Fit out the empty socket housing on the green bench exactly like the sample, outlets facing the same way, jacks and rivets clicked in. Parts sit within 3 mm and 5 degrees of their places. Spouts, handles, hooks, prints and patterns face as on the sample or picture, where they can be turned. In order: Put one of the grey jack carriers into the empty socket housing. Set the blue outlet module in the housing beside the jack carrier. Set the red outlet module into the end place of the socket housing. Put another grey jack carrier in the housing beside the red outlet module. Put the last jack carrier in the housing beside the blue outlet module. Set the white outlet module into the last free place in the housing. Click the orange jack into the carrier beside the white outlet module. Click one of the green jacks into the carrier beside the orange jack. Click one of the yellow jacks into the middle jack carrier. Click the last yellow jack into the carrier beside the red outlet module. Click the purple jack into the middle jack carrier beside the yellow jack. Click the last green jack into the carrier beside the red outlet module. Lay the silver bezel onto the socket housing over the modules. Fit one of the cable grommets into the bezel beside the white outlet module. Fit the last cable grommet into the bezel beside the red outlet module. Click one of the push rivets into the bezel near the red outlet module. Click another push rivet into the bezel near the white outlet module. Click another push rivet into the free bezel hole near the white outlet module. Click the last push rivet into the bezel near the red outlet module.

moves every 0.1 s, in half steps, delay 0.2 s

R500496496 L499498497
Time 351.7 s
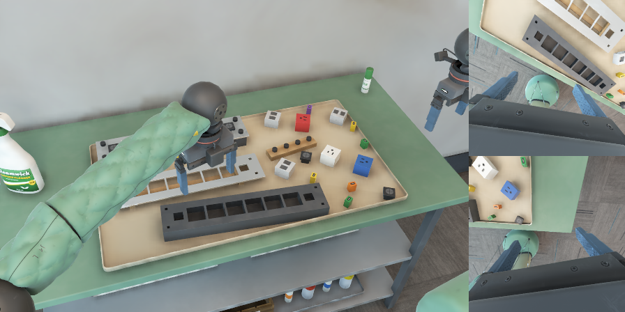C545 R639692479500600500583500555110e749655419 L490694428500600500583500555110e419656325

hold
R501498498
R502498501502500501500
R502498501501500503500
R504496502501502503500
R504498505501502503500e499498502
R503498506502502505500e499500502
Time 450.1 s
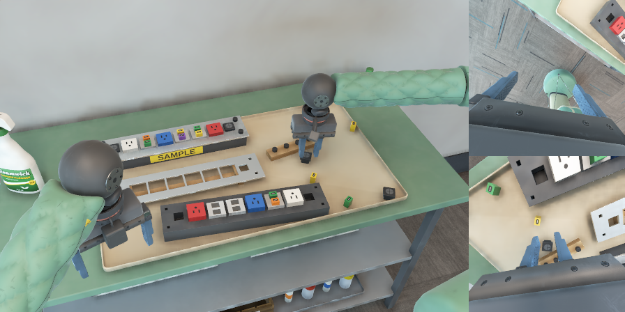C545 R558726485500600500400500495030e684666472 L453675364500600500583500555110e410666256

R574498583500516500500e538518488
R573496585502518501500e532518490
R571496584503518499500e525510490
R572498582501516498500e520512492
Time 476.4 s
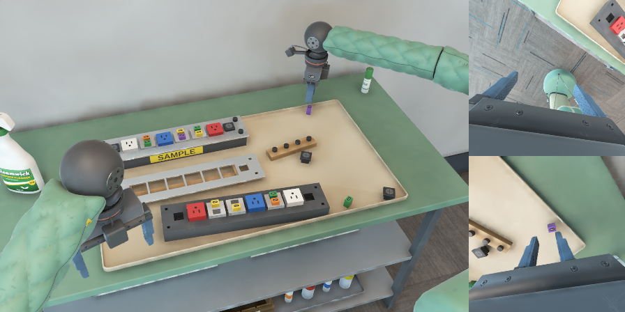C545 R567731554500600500527500596034e667665476 L453675365500600500583500555110e410666256

R501514498
R504506497
R501500498
hold
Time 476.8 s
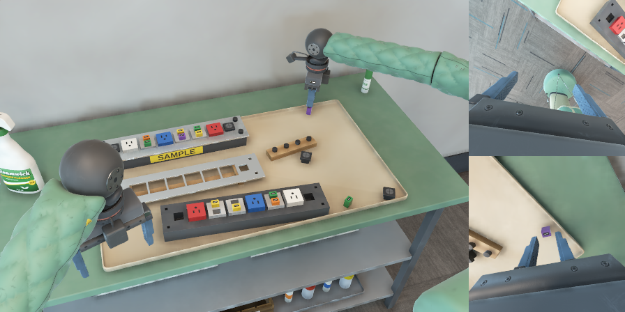C545 R568737556500600500526500597034e667669477 L453675365500600500583500555110e410666256

hold
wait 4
R499496497
hold
hold
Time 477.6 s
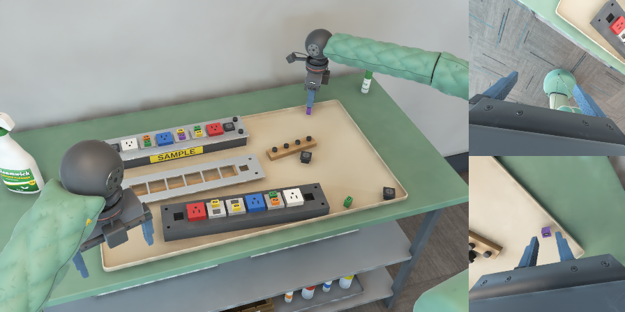C545 R568737556500600500526500597034e667669477 L453675365500600500583500555110e410666256

hold
R502510496
R500524496
R501530498e478512507
R500524500
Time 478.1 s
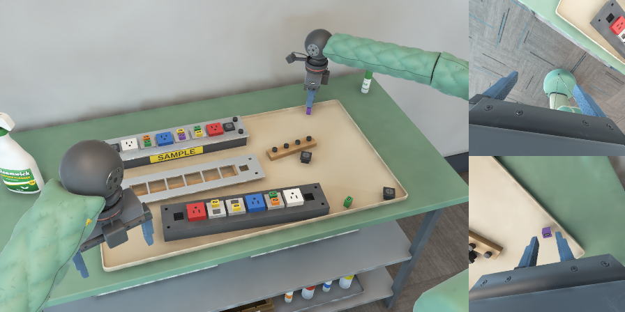C545 R567738555500600500526500597034e667669477 L453675365500600500583500555110e410666256

R501512498
R502504496
R501500498
hold
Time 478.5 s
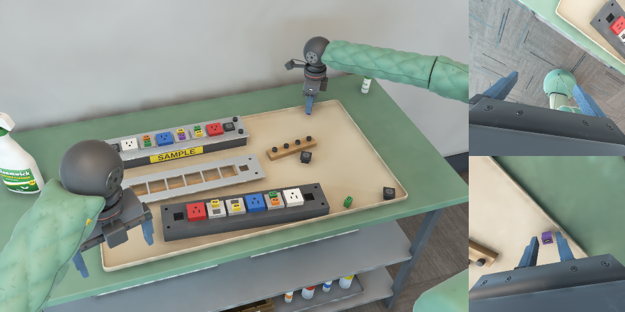C545 R567744555500600500526500597034e667671477 L453675365500600500583500555110e410666256

hold
R501496498500500500474
hold
hold
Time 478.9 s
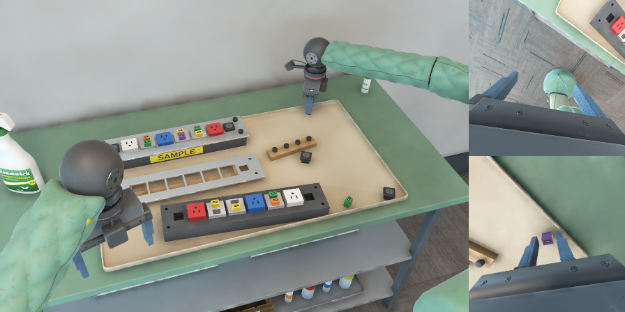C545 R567744555500600500526500597034e667671477 L453675365500600500583500555110e410666256

hold
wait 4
R503494499
R503480499
R502460496500502500500
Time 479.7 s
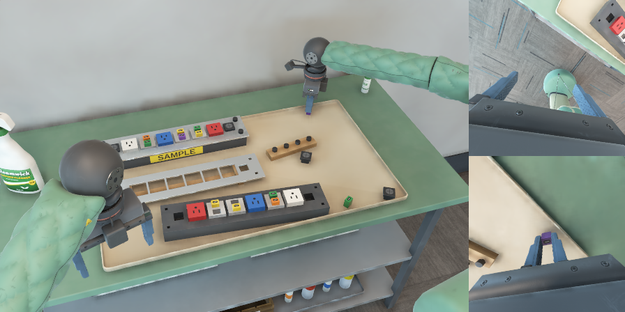C545 R567744555500600500526500597019e667671477 L453675365500600500583500555110e410666256

R497432492
R491410482500504500500e484468496
R479414458500510500500e485462494
R464430434500514500500e484468496
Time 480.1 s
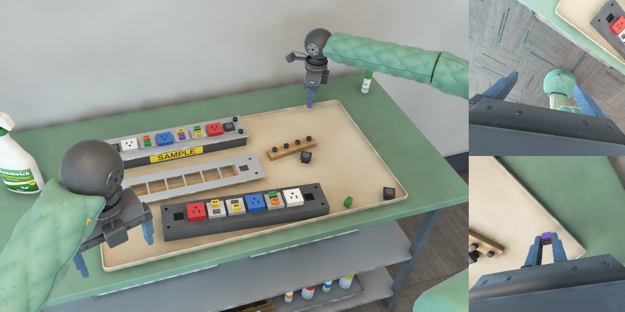C545 R567734555500600500527500596019e667668477 L453675365500600500583500555110e410666256

R454458415500518500500e486478497
R446482404498522499500e482486500
R445498402498526499500e477490501
R445500402498528499500e475488501
